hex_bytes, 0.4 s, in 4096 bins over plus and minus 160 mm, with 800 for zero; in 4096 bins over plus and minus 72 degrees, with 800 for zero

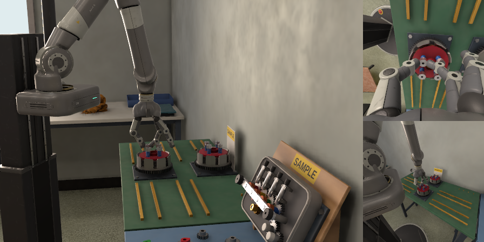R -142 471 1704, 0 100 0, 99 0 16, 14, tips 0 -21 176, 30 97 175, 0 17 177, -30 97 175. Base. Camera 594, 0 22 98, 100 1 0

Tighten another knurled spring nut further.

7F57F180D800805D61FF08008008008007DF80D800800800800800800800800800
